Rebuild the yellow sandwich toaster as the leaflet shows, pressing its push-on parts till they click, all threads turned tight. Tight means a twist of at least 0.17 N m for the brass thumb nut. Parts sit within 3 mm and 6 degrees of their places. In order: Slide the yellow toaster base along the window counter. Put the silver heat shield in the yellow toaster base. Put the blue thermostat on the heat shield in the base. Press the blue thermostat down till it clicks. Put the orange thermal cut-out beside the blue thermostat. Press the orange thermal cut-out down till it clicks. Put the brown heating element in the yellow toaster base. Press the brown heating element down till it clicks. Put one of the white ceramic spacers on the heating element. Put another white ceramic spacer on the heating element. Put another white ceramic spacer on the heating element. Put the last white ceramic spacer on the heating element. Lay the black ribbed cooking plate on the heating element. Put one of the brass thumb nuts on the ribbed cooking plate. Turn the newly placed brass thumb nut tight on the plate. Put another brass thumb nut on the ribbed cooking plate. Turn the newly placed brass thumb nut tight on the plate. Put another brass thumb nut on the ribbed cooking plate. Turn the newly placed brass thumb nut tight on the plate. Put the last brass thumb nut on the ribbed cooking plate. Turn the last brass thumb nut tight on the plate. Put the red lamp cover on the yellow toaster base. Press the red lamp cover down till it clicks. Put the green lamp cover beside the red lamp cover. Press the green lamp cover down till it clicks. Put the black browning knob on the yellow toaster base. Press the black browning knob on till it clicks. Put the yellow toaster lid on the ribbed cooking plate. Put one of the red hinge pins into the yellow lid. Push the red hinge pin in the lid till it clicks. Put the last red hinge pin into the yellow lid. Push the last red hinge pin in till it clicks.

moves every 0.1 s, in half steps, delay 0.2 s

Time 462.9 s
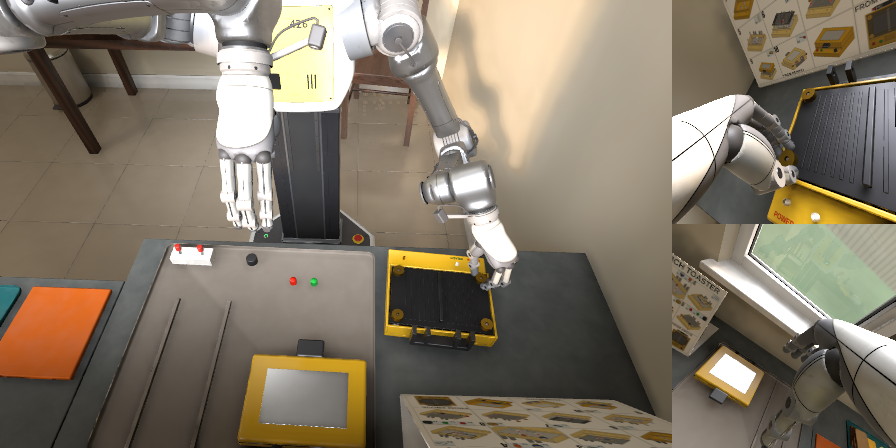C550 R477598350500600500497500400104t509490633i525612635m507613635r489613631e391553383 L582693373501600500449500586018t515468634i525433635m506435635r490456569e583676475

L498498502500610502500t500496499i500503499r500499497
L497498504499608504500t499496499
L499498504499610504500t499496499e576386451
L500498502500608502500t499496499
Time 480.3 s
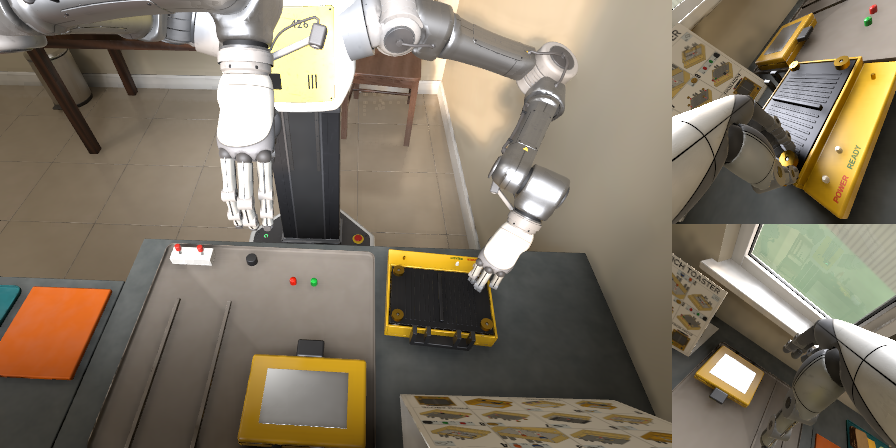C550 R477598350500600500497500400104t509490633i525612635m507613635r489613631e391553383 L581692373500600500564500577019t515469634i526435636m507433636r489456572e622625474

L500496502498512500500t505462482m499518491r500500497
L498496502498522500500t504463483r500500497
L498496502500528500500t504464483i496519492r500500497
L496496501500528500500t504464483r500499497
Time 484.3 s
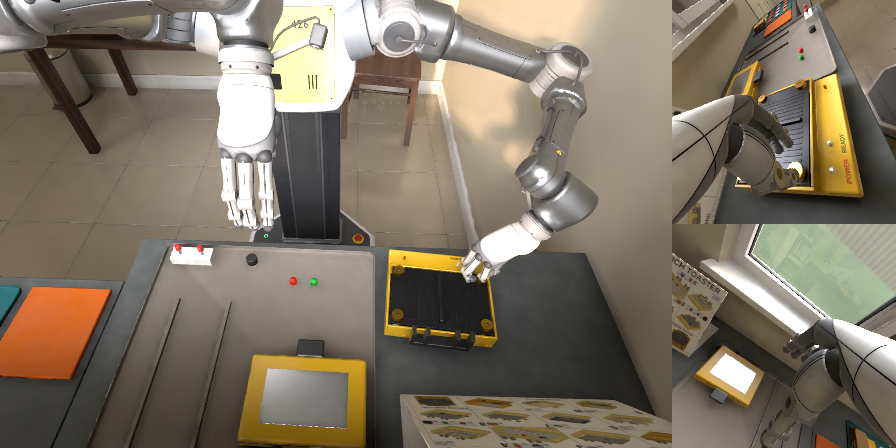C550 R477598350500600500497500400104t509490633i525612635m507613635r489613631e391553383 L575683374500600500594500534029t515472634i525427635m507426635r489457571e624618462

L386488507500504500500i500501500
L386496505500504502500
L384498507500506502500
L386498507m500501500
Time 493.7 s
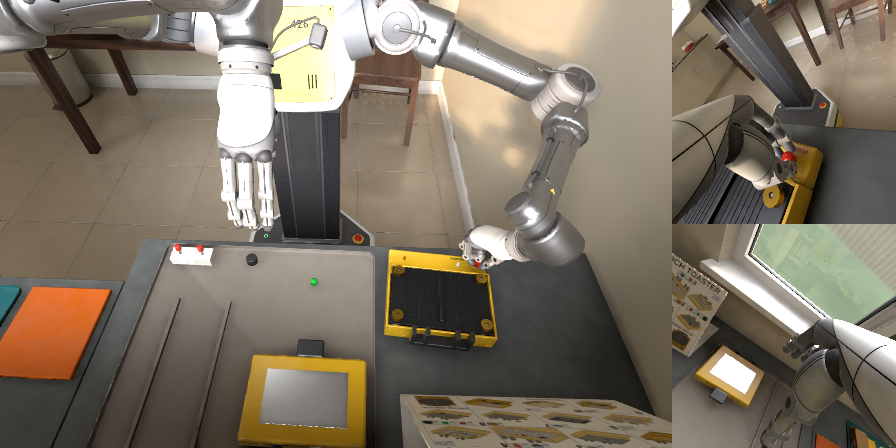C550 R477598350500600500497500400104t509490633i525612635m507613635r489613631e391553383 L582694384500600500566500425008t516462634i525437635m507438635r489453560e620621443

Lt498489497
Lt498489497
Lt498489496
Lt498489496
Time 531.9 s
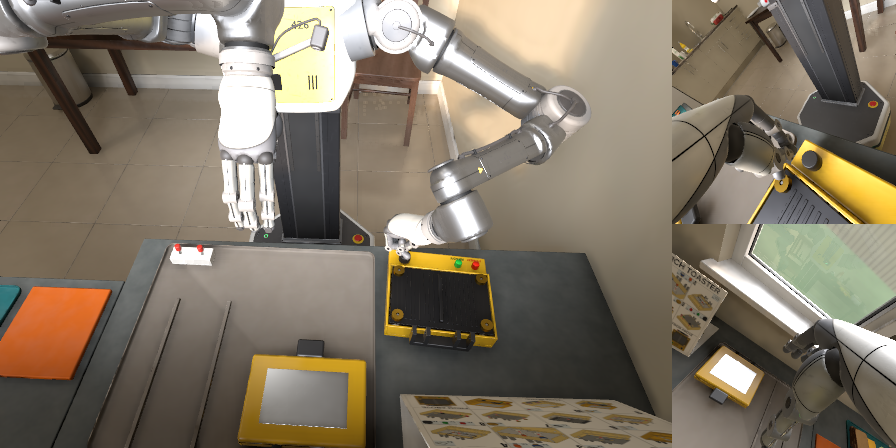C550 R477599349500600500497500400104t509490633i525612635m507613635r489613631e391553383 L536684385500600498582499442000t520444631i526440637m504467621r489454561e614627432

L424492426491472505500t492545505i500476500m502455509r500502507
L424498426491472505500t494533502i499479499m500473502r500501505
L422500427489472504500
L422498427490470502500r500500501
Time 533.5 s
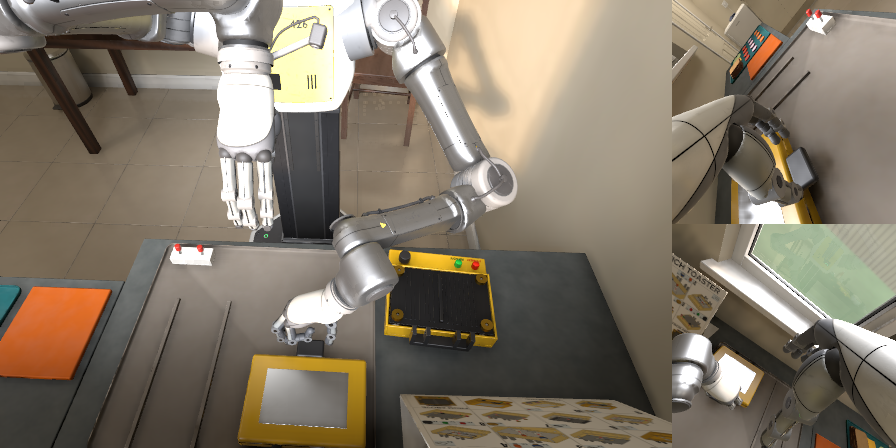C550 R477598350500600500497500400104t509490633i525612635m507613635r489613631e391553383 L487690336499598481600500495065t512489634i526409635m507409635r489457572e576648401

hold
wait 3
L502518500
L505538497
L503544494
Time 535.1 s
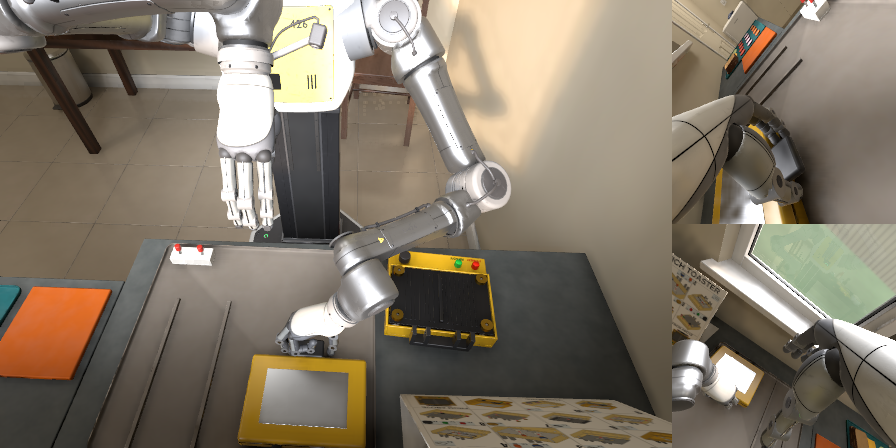C550 R477598350500600500497500400104t509490633i525612635m507613635r489613631e391553383 L488699335499598481600500495061t512488634i526411635m507411635r489457572e574651403

Li500505500m500499500
Lt500491499i499504500m500505499r500500499
Lt503469493i498515498m499516496r500500497
Lt505450482i497525494m499525492
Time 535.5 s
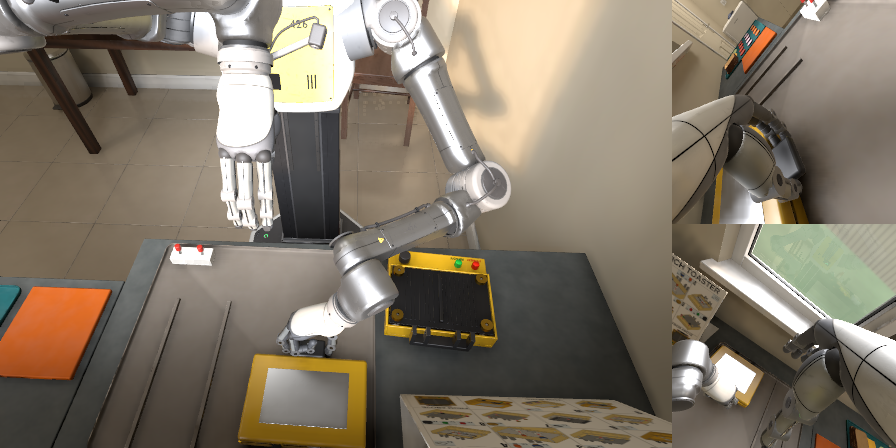C550 R477598350500600500497500400104t509490633i525612635m507613635r489613631e391553383 L488699335499598481600500495053t513484634i526415636m507414635r489457571e574651403

Lt506446477i497529492m499527490r500500497
L499496504502500500500t507445476i497531491m499530489r500500497
L499482508508500499500t507445476r500500497
L498468512514500498500t507446476r500500497
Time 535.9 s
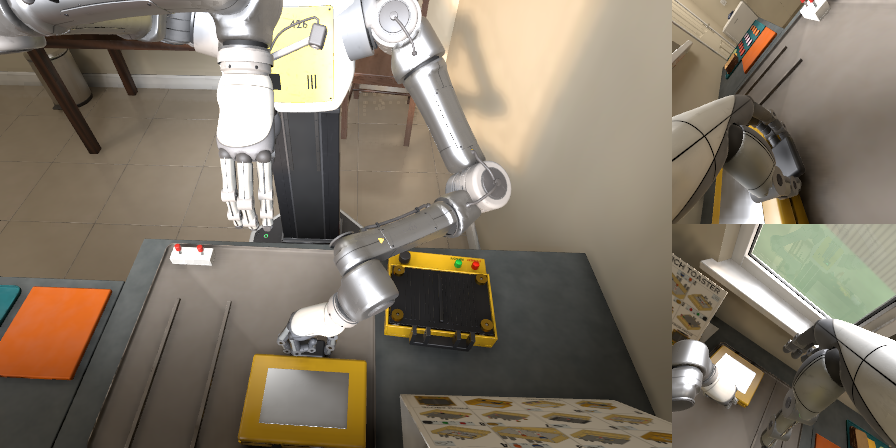C550 R477598350500600500497500400104t509490633i525612635m507613635r489613631e391553383 L488699335499598481600500495049t513481634i525416635m507415635r489457568e574651403

L499452518524500500500t507445475r500499497
L500440524531500499500t507445475r500499497
L498434526533500499500t506445475r500499497
L498436528535500499500t506446475
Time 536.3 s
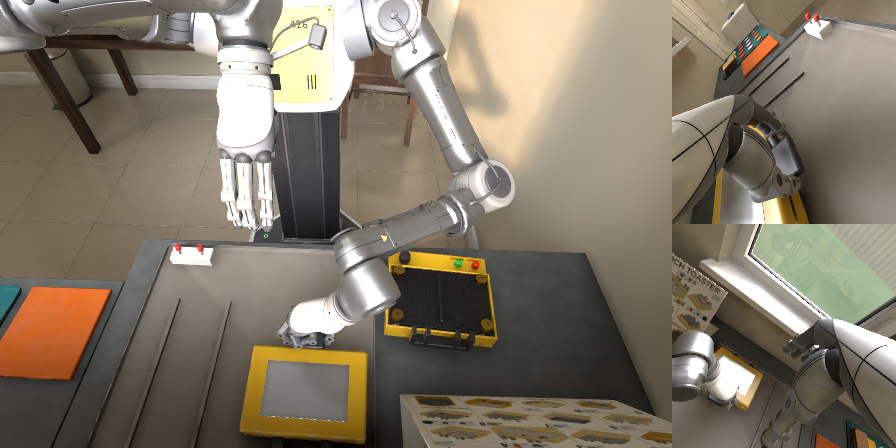C550 R477598350500600500497500400104t509490633i525612635m507613635r489613631e391553383 L488693338500600495600500495049t513481634i525416635m507416635r489456564e574647400

L500438528535500499500t506446475r500499498
L500440524535500497500t506446476
L499444522535500497500t506445476r500498499
L499446522535500499500t506445476
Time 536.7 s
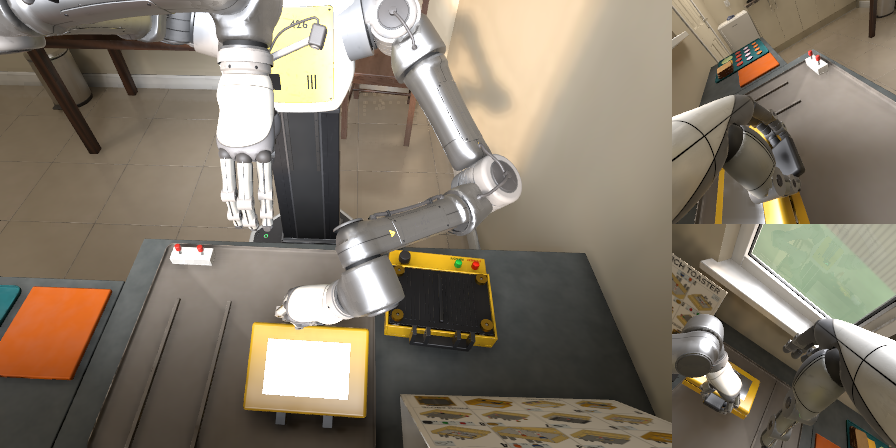C550 R477598350500600500497500400104t509490633i525612635m507613635r489613631e391553383 L488680345501598520600500495049t513481634i525416635m507416635r489455561e573640394

L499448522535500499500t506445476
L499452520535500499500t506445476
L499456518535500499500t506445476
L499460518533500497500t506445476
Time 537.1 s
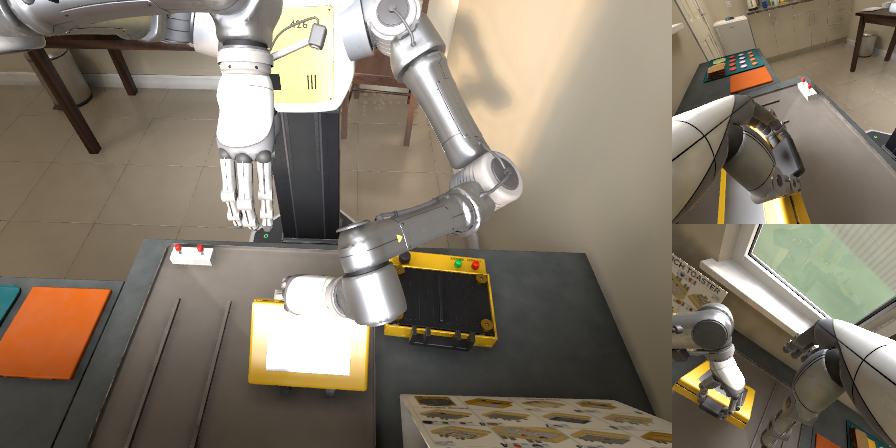C550 R477598350500600500497500400104t509490633i525612635m507613635r489613631e391553383 L489669350502590544600500495049t513481634i525416635m507416635r489453560e570634389

L500464516533500497500t506445476
L500466516533500499500t506445476m499529489
L498462514531500499500t506445476
L498456512527500498500t505445476
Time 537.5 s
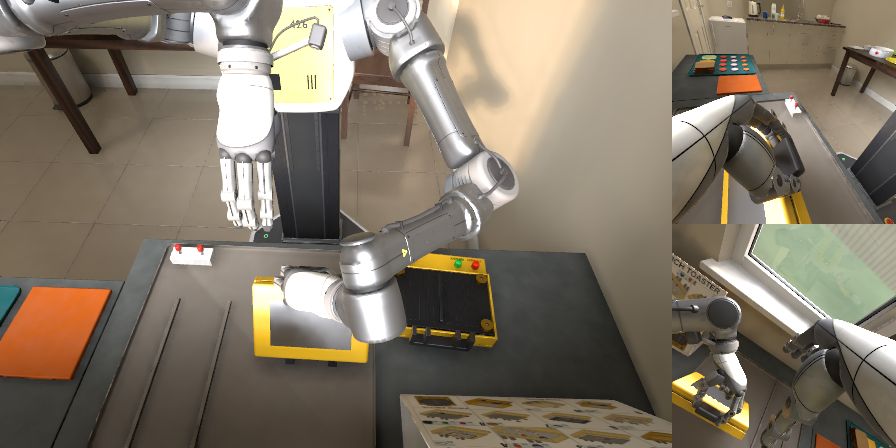C550 R477598350500600500497500400104t509490633i525612635m507613635r489613631e391553383 L489660355503573568600500495049t513481634i525416635m507416635r489453560e566631385

L499450508514500498500t505445476
L499450504504500501500t505445476
L499466504t505445476
Lt505445476
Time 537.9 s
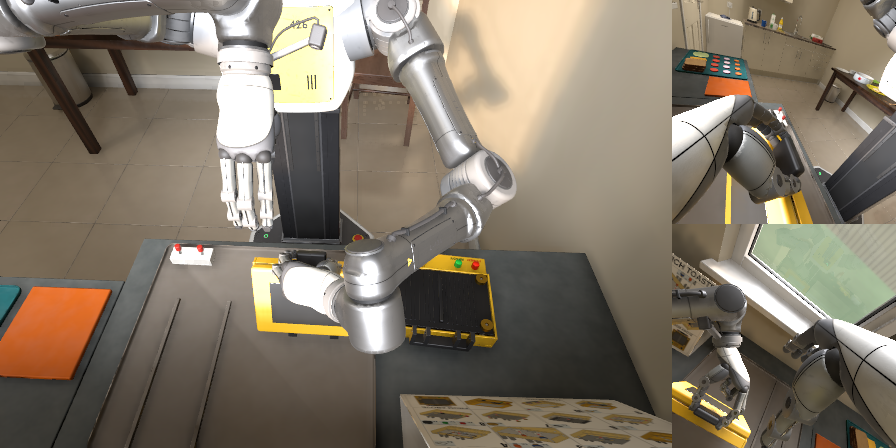C550 R477598350500600500497500400104t509490633i525612635m507613635r489613631e391553383 L489651356504564577600500495049t513481634i525416635m507416636r489453560e564629384

L498496502t505445476
Lt505445476
Lt505445476
Lt505445476
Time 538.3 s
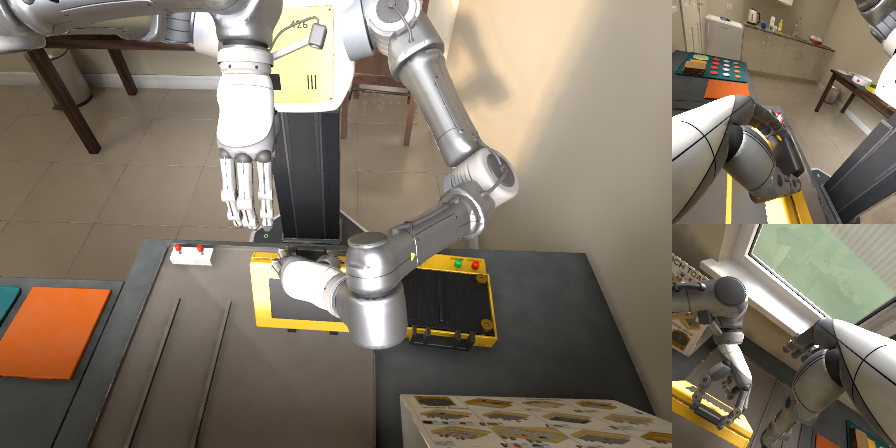C550 R477598350500600500497500400104t509490633i525612635m507613635r489613631e391553383 L489649356504564577600500495049t513481634i525416635m507416636r489453560e564628383

Lt505445476
Lt505445476i498530492
Lt505445476
L498494502498500500500t504445476
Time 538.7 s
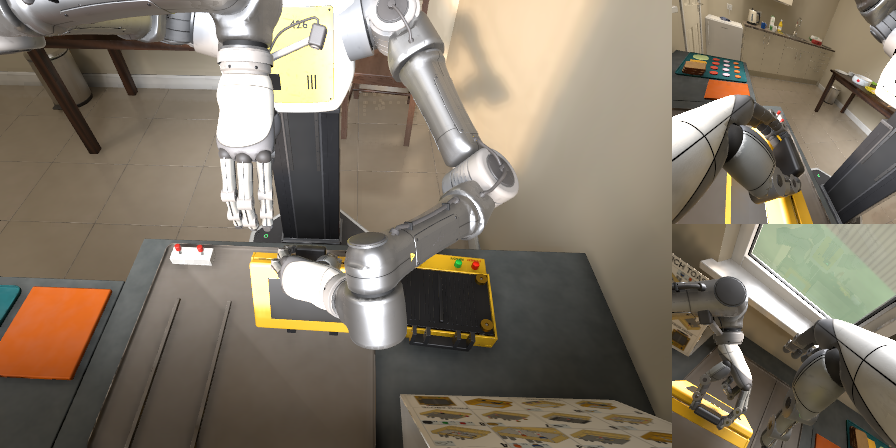C550 R477598350500600500497500400104t509490633i525612635m507613635r489613631e391553383 L489649356504564577600500495049t513481634i525416635m507416636r489453560e564628383

Lt504445476
Lt504445476
L499488504t504445476
L499472504t504445476
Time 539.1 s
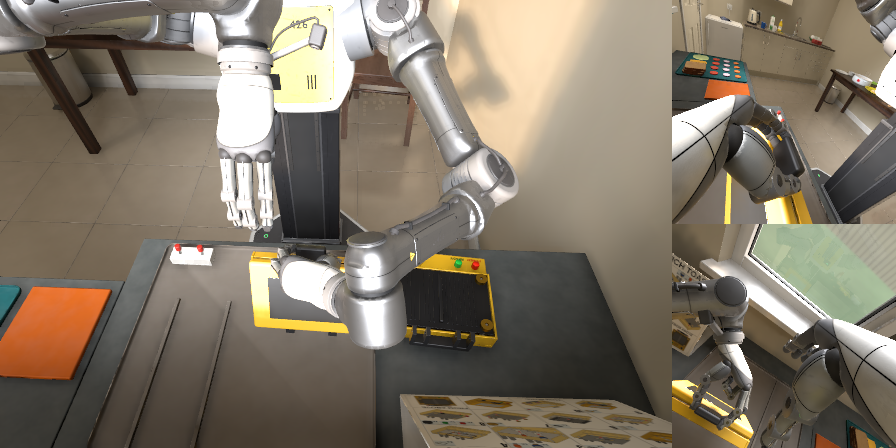C550 R477598350500600500497500400104t509490633i525612635m507613635r489613631e391553383 L489649356504564577600500495049t513481634i526416635m507416636r489453560e564627383

L506454501t504445476
L516442500t504445476
L538446500t504445476
L567460498498502500500t504445476
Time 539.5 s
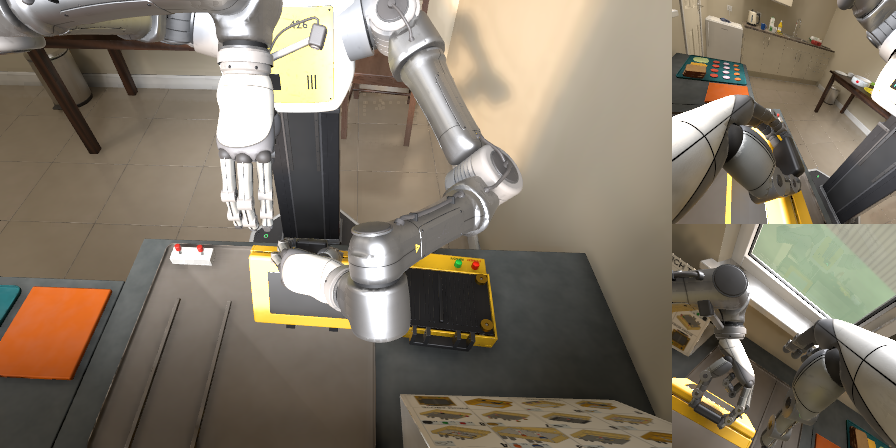C550 R477598350500600500497500400104t509490633i525612635m507613635r489613631e391553383 L490642356504564577600500495049t513481634i526416635m507416636r489453560e565625383

L587478497t504445476e545468511
L596490496500504500500t504445476e549458513
L598494495t504445476e542466515
L598494497t504445476e540464514
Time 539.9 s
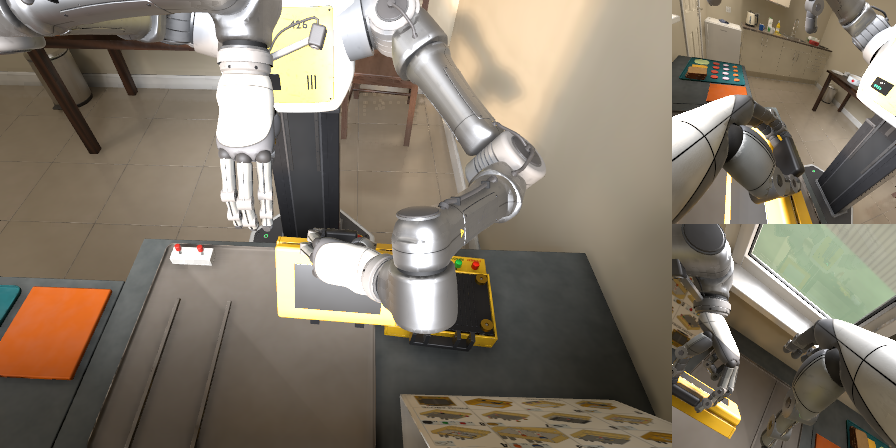C550 R477599350500600500497500400104t509490633i525612635m507613635r489613631e391553383 L505636355504564576600500494049t513481634i526416635m507416636r489453560e573620385

L598496497498504498500t504445476e536466516
L596496496t504445476e529462510
L594496496500504500500t504445476e523460508
L594494494500504500500t504445476e519450507
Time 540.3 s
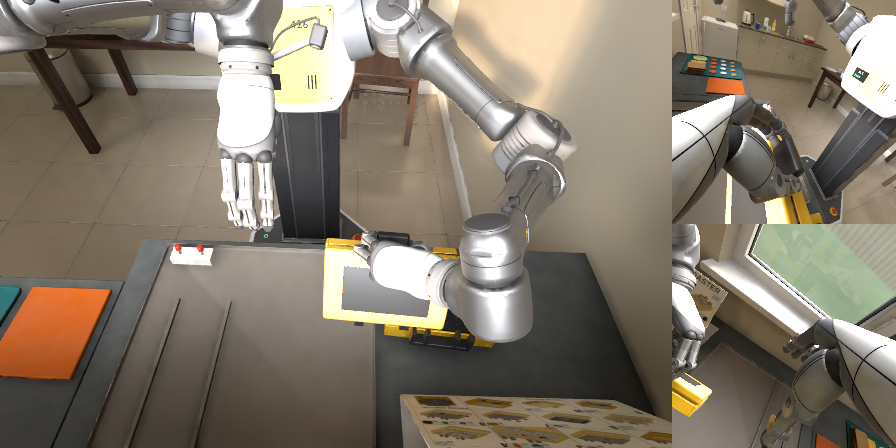C550 R477598350500600500497500400104t509490633i525612635m507613635r489613631e391553383 L529636354506564576600500492049t513481634i526416635m507416636r489453560e586610390

L588496495t504445476e514436502
L577500498498504498500t504445476e506428499
L563500499t504445476e495436491
Re502504498 L545498499t504445476e489454490
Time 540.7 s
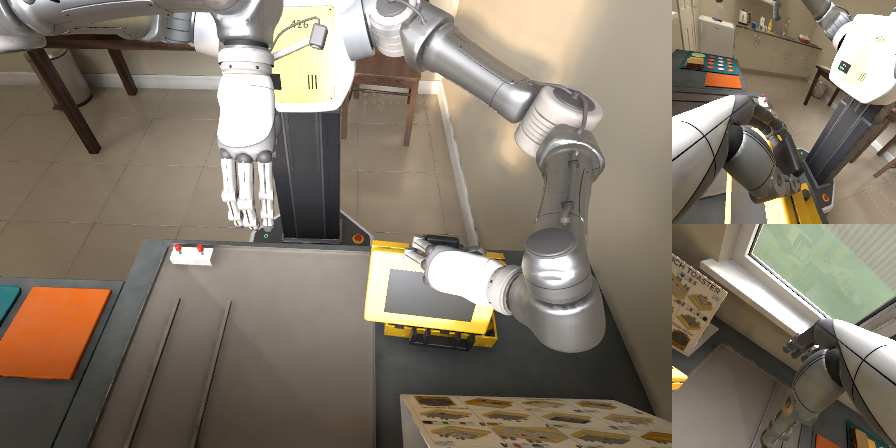C550 R477599350500600500497500400104t509490633i525612635m507613635r489613631e391553383 L547636353507564577600500490049t513481634i526416635m507416636r489453560e590601392

Re500504498 L528498500t504445476e487472490
Lt504445476e489488490
L500496502498500500500t504445476
Lt504445476
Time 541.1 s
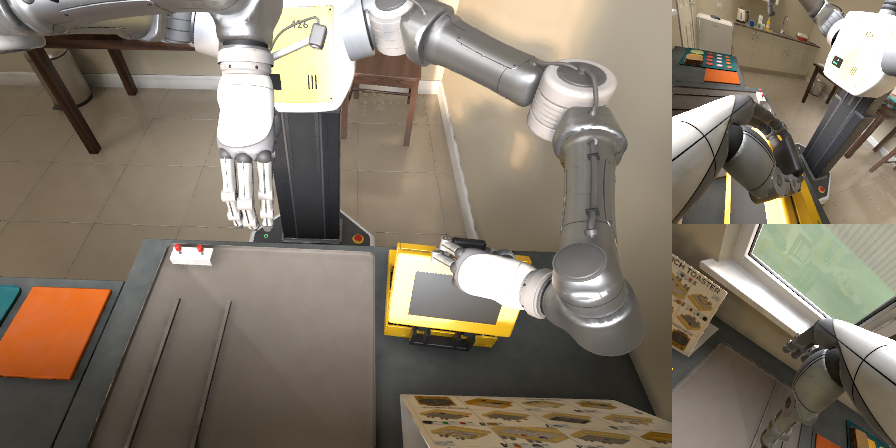C550 R477598350500600500497500400104t509490633i525612635m507613635r489613631e391553383 L556637352508564577599500489049t513481634i526416635m507416636r489453560e591590392

Lt504445476
Lt504445476
L495496503t504445476
L493496503t504445476
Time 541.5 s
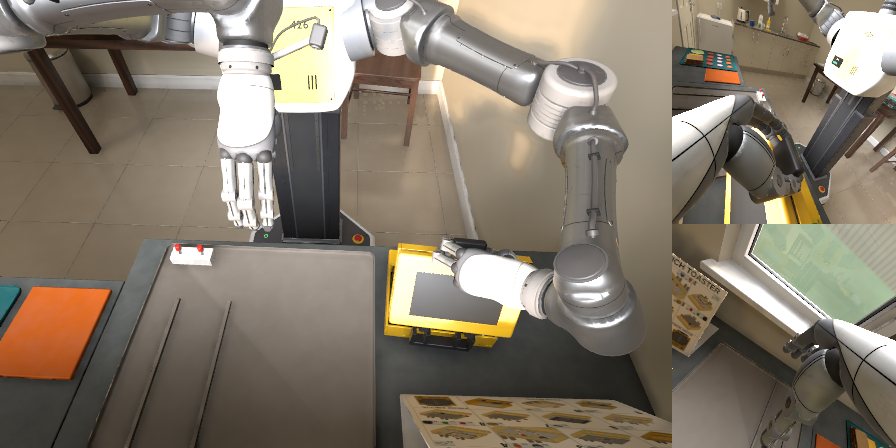C550 R477598350500600500497500400104t509490633i525612635m507613635r489613631e391553383 L556637352508564577599500489049t513481634i526416635m507416636r489453560e591590392

Lt504445476
Lt504445476
Lt504445476
Lt503445476
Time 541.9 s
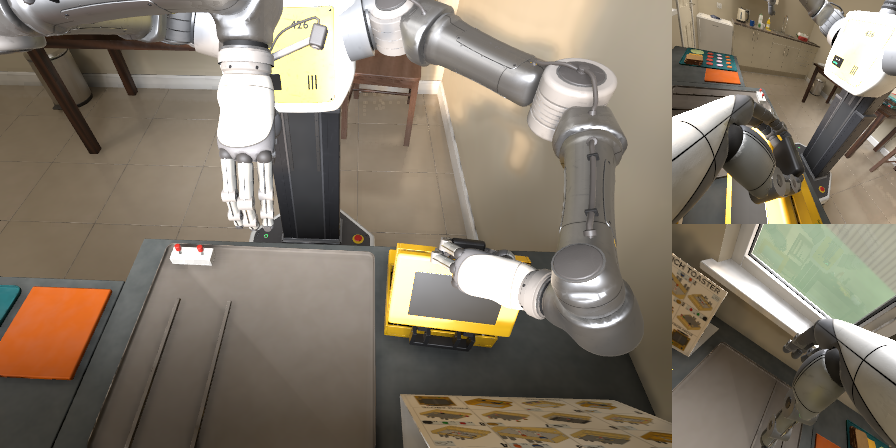C550 R477598350500600500497500400104t509490633i525612635m507613635r489613631e391553383 L556637352508564577599500489049t513481634i526416635m507416636r489453560e591590392

Lt503445476
L496500501t503445476
L496506499t503445476
L496506499t503445476
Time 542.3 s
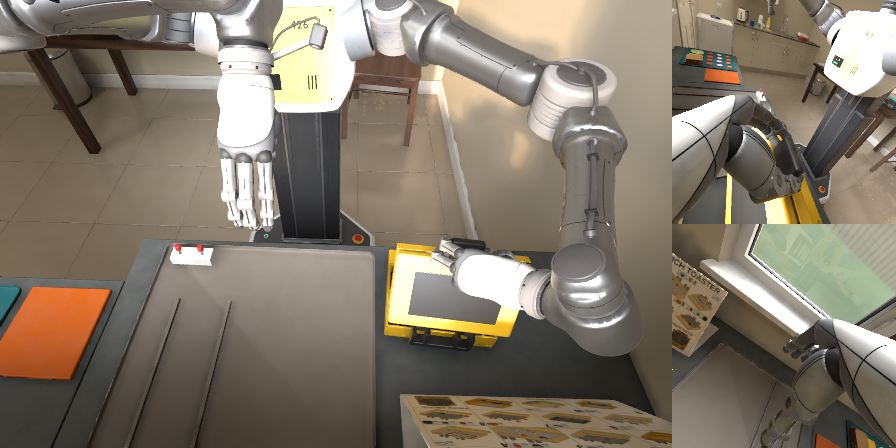C550 R477598350500600500497500400104t509490633i525612635m507613635r489613631e391553383 L556637352508564577599500489049t513481634i526416635m507416636r489453560e591590392

L498502502t503445476
L498502502t503445476
L497502504t503445476
L497502504t503445476
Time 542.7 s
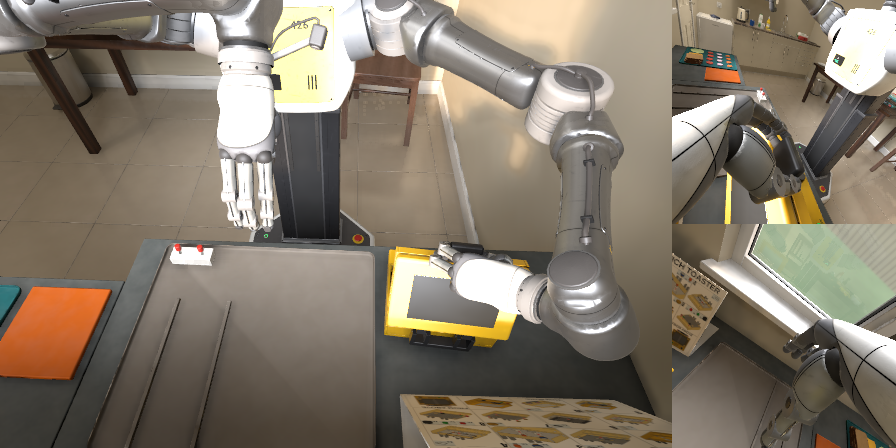C550 R477599350500600500497500400104t509490633i525612635m507613635r489613631e391553383 L556640351508564577599500489049t513481634i526416635m507416636r489453560e590591391

L498502502t503445476
L498502502t503445476m499530488
Lt503445476
Lt503445476
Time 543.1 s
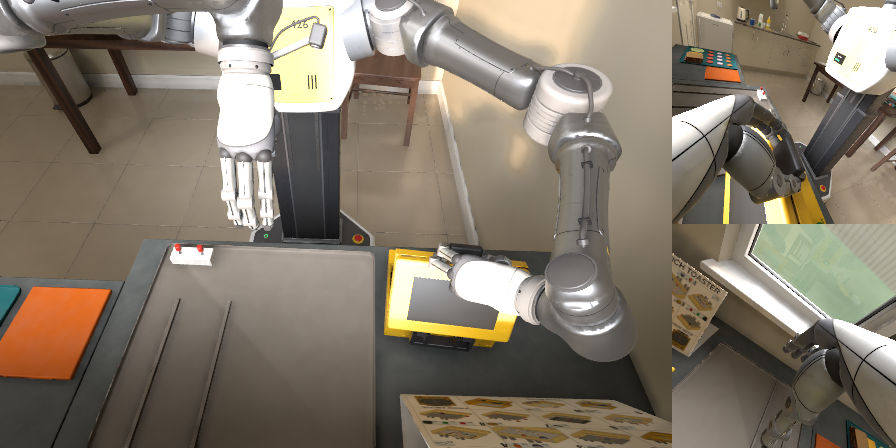C550 R477598350500600500497500400104t509490633i525612635m507613635r489613631e391553383 L556641351508564576599500489049t513481634i526416635m508416636r489453560e590592391

Lt503445476
Lt503445476
L497492504t503445476
L497486504498500500500t503445476
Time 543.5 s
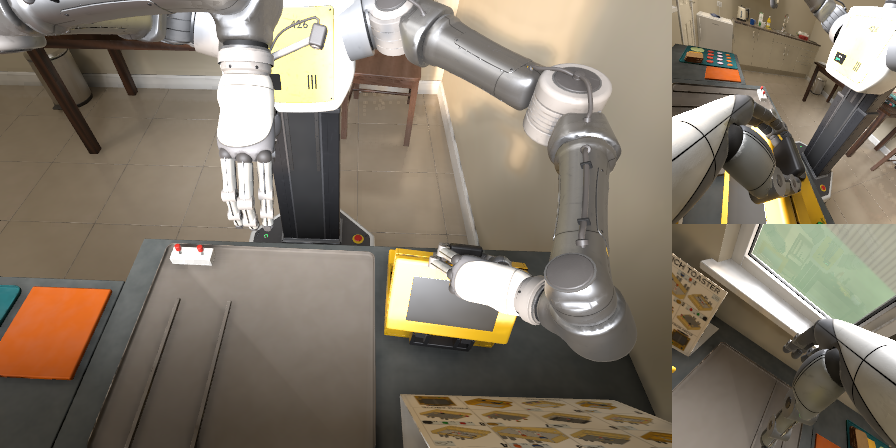C550 R477598350500600500497500400104t509490633i525612635m507613635r489613631e391553383 L556641351508564576599500489049t513481634i527417635m509416635r489453560e590592391

L497484508t503445476
L496488514t503445476
L496490512t504445476
L497494506500498502500t504445476
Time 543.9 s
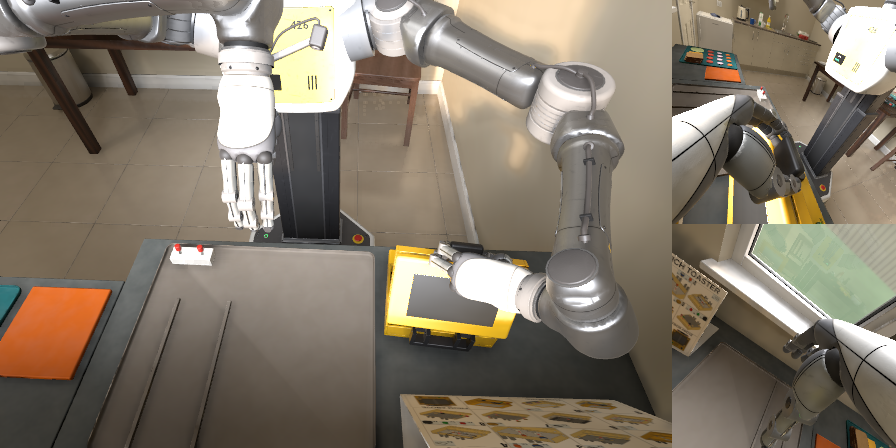C550 R477599349500600500497500400104t509490633i525612635m507613635r489613631e391553383 L556640352509564576599499489049t513481634i527417635m509416636r489453560e591591392

L498498502t504445476
L498502502t504445476
L498502502t504445476
L497502504t504445476
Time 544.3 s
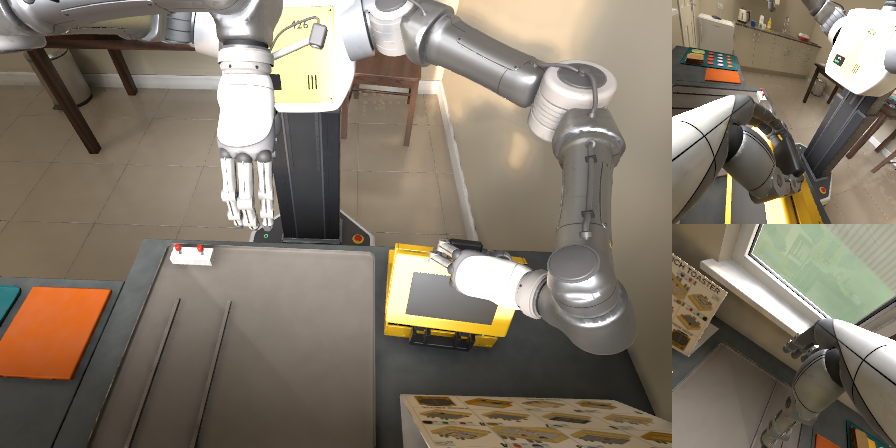C550 R477598350500600500497500400104t509490633i525612635m507613635r489613631e391553383 L556640353507564577600500490049t513481634i527417635m509416636r489453560e592591392

L497502504t504445476
L498504502t504445476
L498504502t504445476
Lt504445476
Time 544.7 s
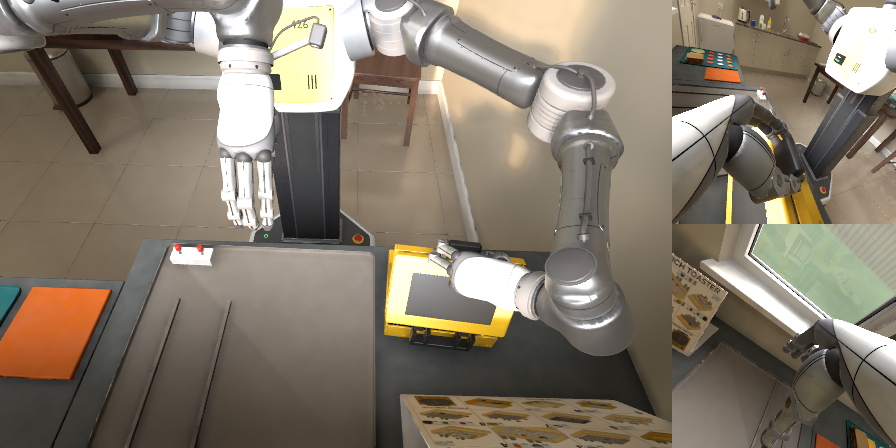C550 R477598350500600500497500400104t509490633i525612635m507613635r489613631e391553383 L555641353507564577600500490049t513481634i527417635m509416636r489453560e592592392

L500504500t504445476
Lt504445476
L500502500t504446476
L500496502t504446476
L498488502t504445476
L500486498t504445476
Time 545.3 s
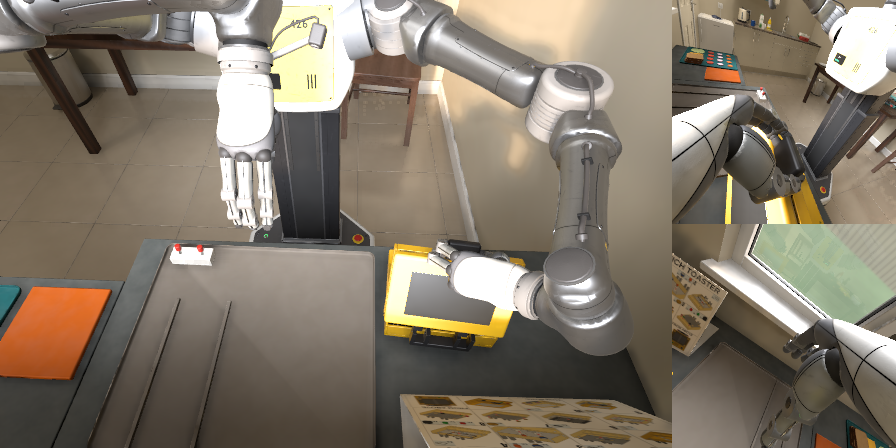C550 R477598350500600500497500400104t509490633i525612635m507613635r489613631e391553383 L555641353507564577600500490049t513481634i528417635m509416635r489453560e591592392

L501484492t505445476
L499488496498498500500t505445476e486494488
Lt505445476
L498498502t505445476
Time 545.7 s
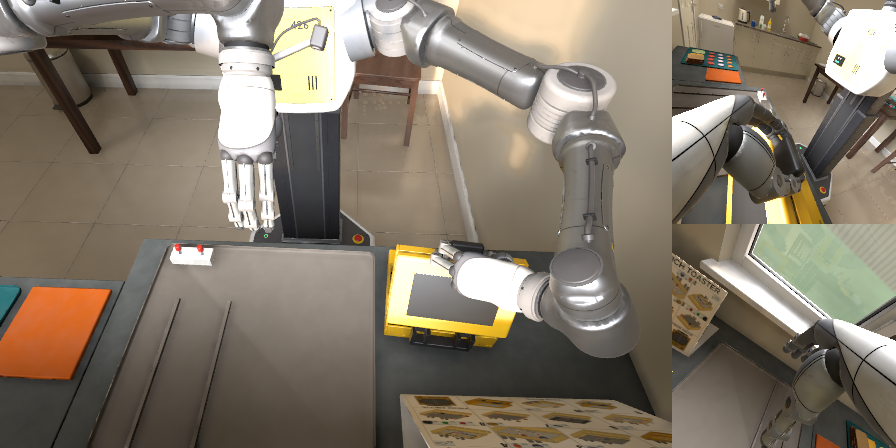C550 R477599349500600500497500400104t509490633i525612635m507613635r489613631e391553383 L556639352507564577600500490049t513481634i527417635m509416636r489453560e591592392

L500502502t505445476
L498504502t505445476
L498502502t505445476
L497502504t505445476
